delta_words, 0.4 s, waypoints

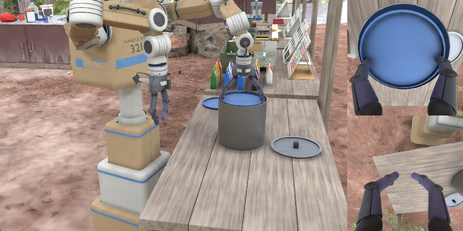R -59 472 1202, 0 100 0, 41 0 91, 27, tips 0 -22 146, 0 21 146. L 266 530 1544, 1 100 2, 99 -1 -15, 126, tips 0 75 144, 0 -83 140. Base. Camera 722, -1 36 93, 100 3 0

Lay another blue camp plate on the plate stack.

R right 0 open 1t500500500i500499500 L left 2 down 21 tipaway 0 close 5t500499502i500513506 B500500500
